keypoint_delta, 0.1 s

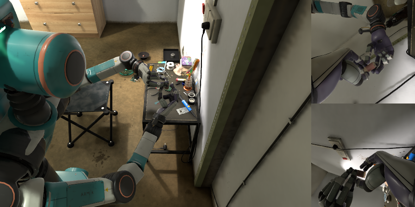R 52 622 709, -19 -60 77, 97 0 24, 33, tips 15 23 122, 23 72 123, 6 72 123, -9 31 79, -18 32 71. L 44 593 715, 99 10 -11, 11 3 99, 14, tips 17 -34 121, 24 -63 123, 7 -63 123, -8 -28 64, -17 -31 56. Camera 1223, 0 72 70, 100 0 0

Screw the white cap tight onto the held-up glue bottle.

R500498501495501500504500502t500500500i500501500m500500500r500500499l501500501 L500500500499499487502500513t501489496i499506499m500505498r500500499l501501501
